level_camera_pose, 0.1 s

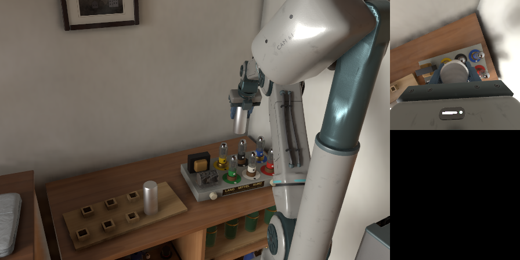R 197 653 1266, -6 93 36, 99 0 16, 50. Base. Camera 921, 2 50 87, 100 -3 0
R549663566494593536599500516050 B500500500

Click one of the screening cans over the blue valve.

R561662573496593537600500510040
